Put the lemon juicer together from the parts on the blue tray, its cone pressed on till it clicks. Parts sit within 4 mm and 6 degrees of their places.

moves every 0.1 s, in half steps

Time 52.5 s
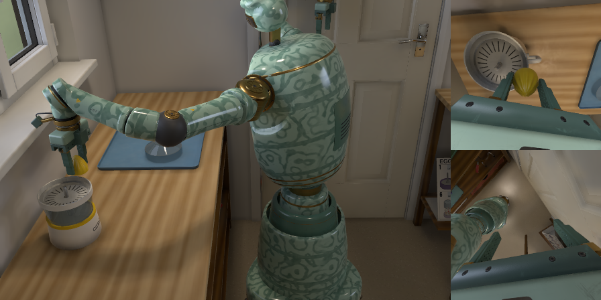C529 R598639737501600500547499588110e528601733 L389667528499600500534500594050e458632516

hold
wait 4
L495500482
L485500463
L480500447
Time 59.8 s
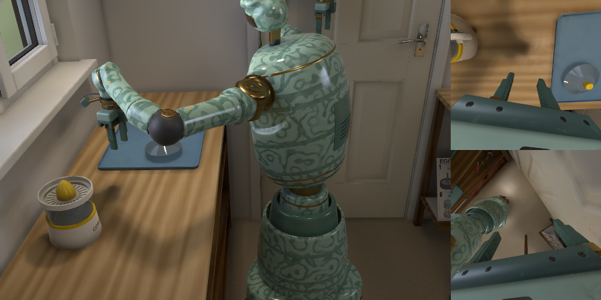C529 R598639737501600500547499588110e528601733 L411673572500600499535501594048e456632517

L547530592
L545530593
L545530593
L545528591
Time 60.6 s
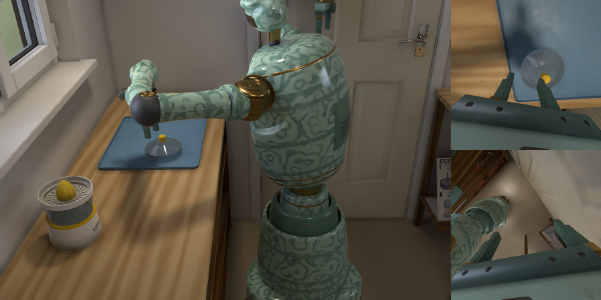C529 R598639737501600500547499588110e528601733 L429685612500600499536501593048e441629539

L535522570
L527518551
L518512532
L510506517
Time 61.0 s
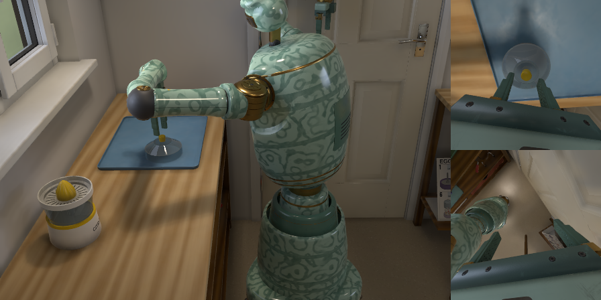C529 R598639737501600500547499588110e528601733 L434688622500600500536500593048e437629550

L504502507
hold
hold
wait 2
L501516496
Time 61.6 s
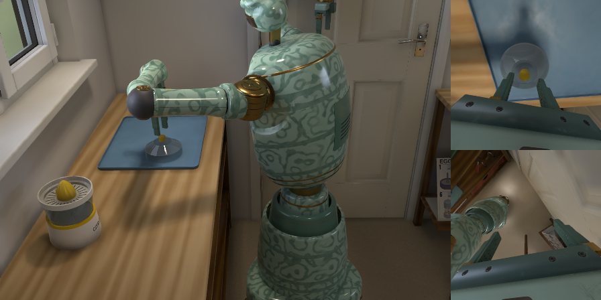C529 R598639737501600500547499588110e528601733 L434688622500600500536500593048e437629551

L500532494
L499536496
L501532498
L500522500
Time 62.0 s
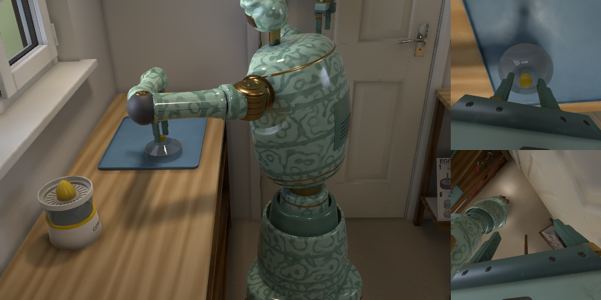C529 R598639737501600500547499588110e528601733 L434696621500600500536500593048e436633550

L500512500
hold
hold
hold
L502500501500500500471
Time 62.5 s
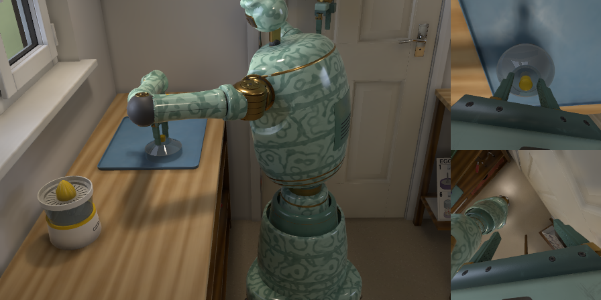C529 R598639737501600500547499588110e528601733 L434697621500600500536500593048e436634550

hold
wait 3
L501500498500500500495
hold
hold
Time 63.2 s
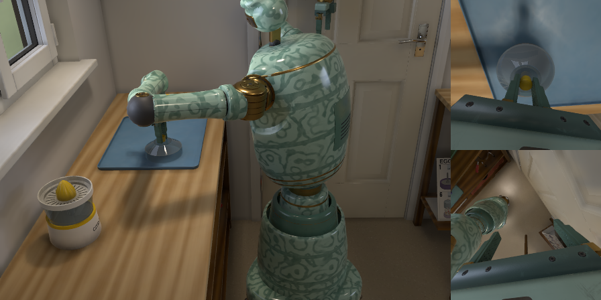C529 R598639737501600500547500588110e528601733 L434697621500600500536500593024e436634550

L500474500
L499448496
L493428481
L483422464
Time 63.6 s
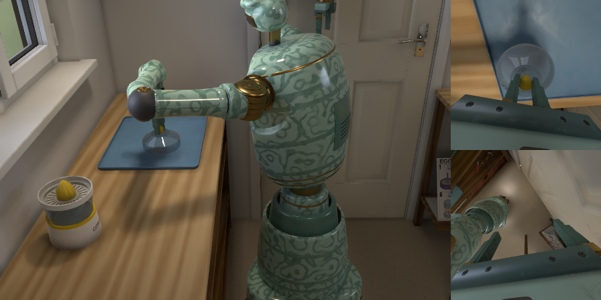C529 R598639737501600500547500588110e528601733 L433686619500600500536500593024e437629548

L471432440499498502500
L464446421
L460454412
L457458409
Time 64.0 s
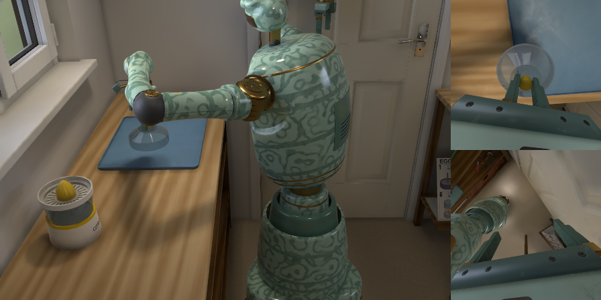C529 R598639737501600500547500588110e528601733 L425674602500600501536499593024e444626534

L457460407
L455460407
L455460409
L457460409
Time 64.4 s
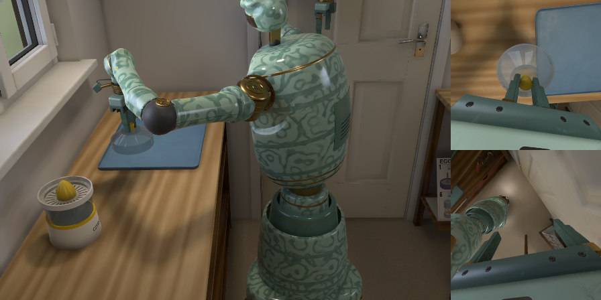C529 R598639737500600500547500588110e528601733 L415665582500600501536499593024e452627523

L457460407
L455458407498498501500
L455458407
L455460407
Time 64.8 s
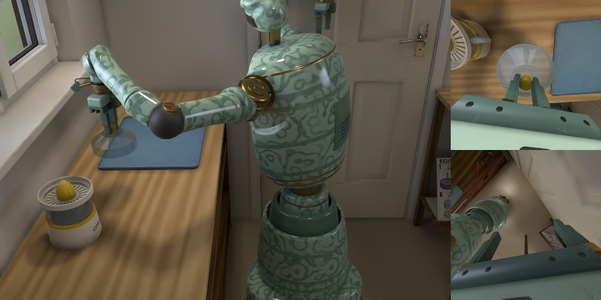C529 R598639737500600500547500588110e528601733 L406657561500600501535499594024e456628518

L455460407
L457458407e506480500
L457458407e503470505
L457458407498498501500e499468512
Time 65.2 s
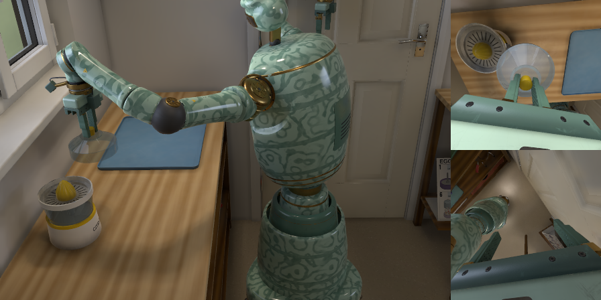C529 R598639737500600500547500588110e528600733 L397648541500600501535499594024e458624517

L455460407e490464522
L456462411
L463478423
L471500438
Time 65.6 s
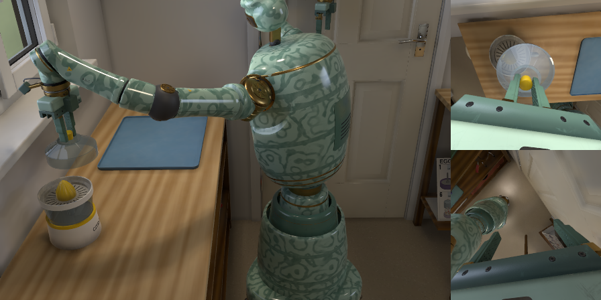C529 R598639737500600500547500588110e528601733 L388643522500600501534499594024e453618525

L480524459
L490538476
L495532488
L499518498
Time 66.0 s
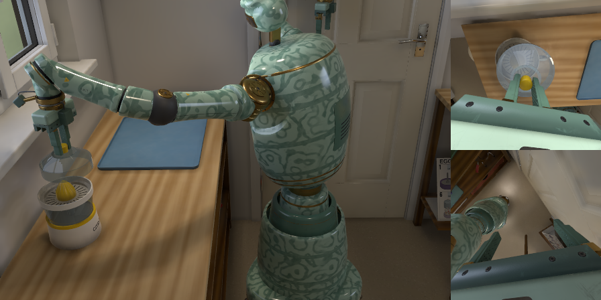C529 R598639737501600500547499588110e528601733 L386649519500600500534500594024e453621524

L500508500
hold
hold
L502498501
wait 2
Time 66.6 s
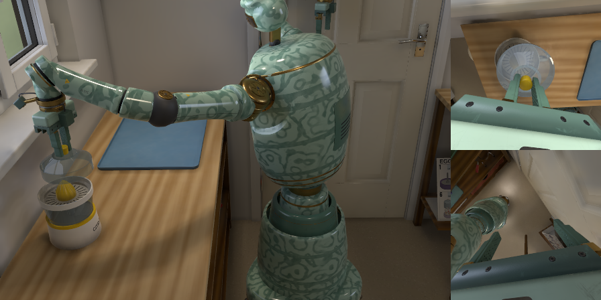C529 R598639737501600500547499588110e528601733 L386650519500600500534500594024e453622523

hold
L492500483501500498500
L484504467501500496500
L486514469
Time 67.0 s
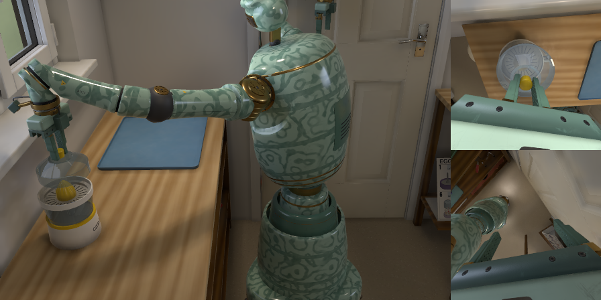C529 R598639737501600500547499588110e528601733 L384651515502600501534498594024e450620527

L491526479499500498500
L497534489
L499538496
L501530498
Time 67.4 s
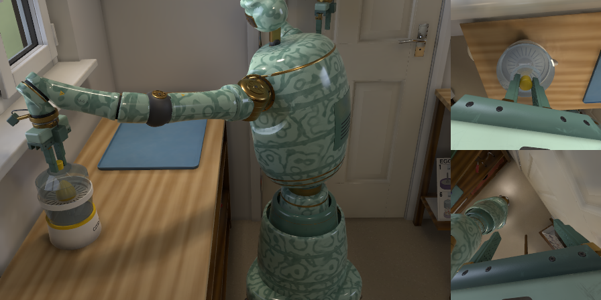C529 R598639737501600500547499588110e528601733 L383658512503600500534499594024e449623528

L500516500
L502512501
L502512501
L500512500
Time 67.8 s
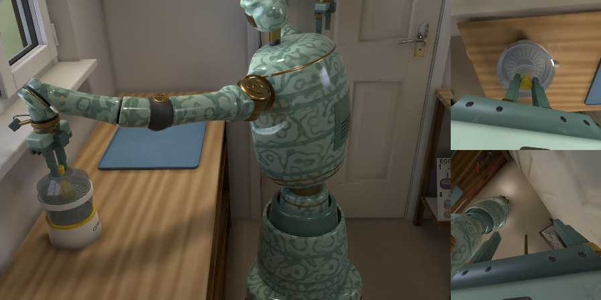C529 R598639737501600500547499588110e528601733 L383661513503600501534499594024e450626526

L500512500
L502512499
L502512499
hold
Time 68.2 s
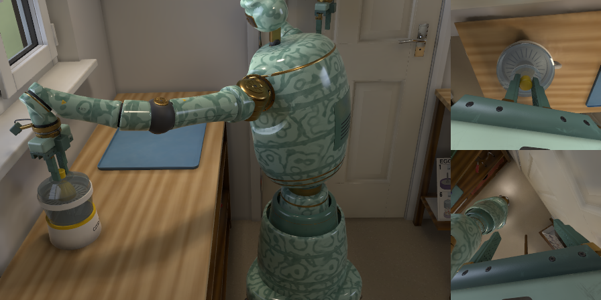C529 R598639737500600500547500588110e528601733 L383664512502600500534499594024e451627524

hold
hold
L500502500500500500520
hold
hold
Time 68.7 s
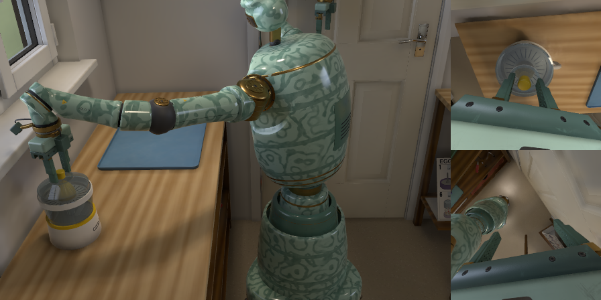C529 R598639737501600500547500588110e528601733 L383664513502600500534499594044e451627524

hold
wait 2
L501478498
L500456500499500502500
L501446511499500504500
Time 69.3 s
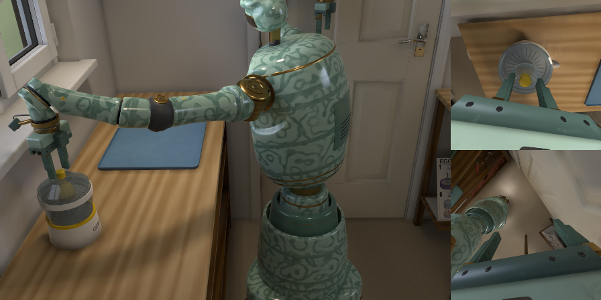C529 R598639737501600500547499588110e528601733 L383660513501600500534499594044e450625526

L503446519499500504500
L503462540
L506482562
L508494577
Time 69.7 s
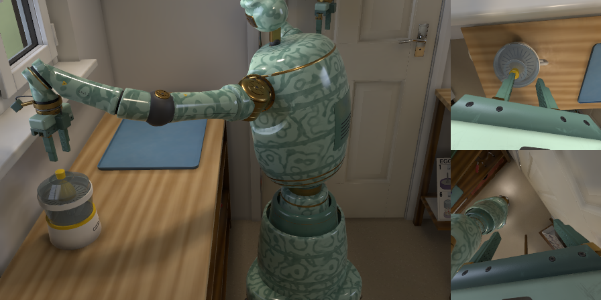C529 R598639737501600500547499588110e528601733 L383652521500600499534501594044e451622526

L508498583
L507500572
L506500554
L505500533
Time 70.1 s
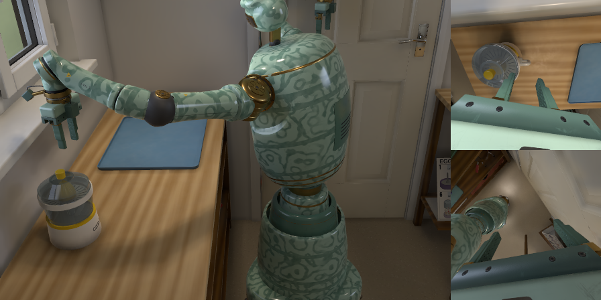C529 R598639737501600500547499588110e528601733 L385651536499600499534501594044e451622525

L503498518
hold
hold
L500500500
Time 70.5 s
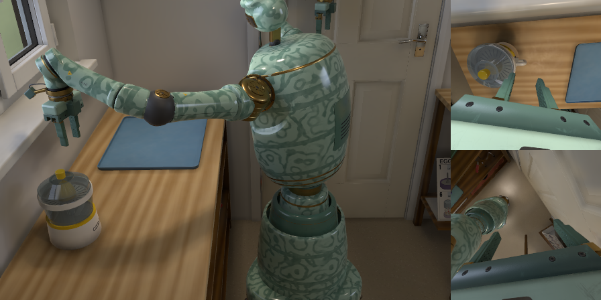C529 R598639737501600500547499588110e528601733 L385651539500600499534501594044e451622526

hold
hold
hold
hold
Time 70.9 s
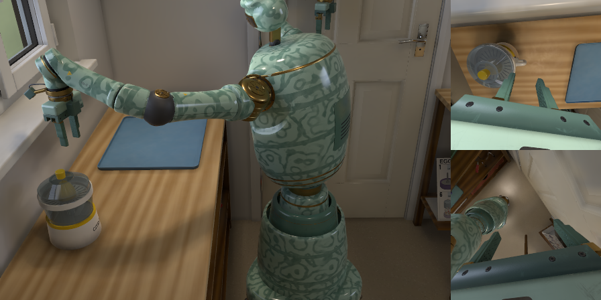C529 R598639737501600500547499588110e528601733 L385651539500600500534500594044e451622526

hold
hold
hold
hold
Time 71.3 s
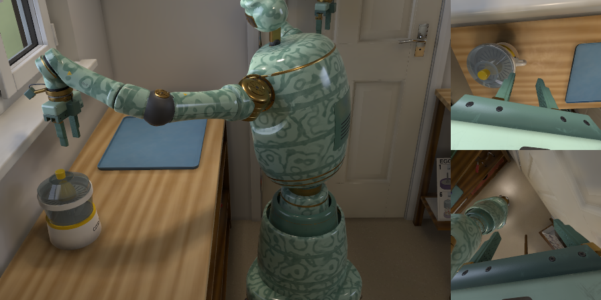C529 R598639737501600500547499588110e528601733 L385651539500600500534500594044e451622526

done
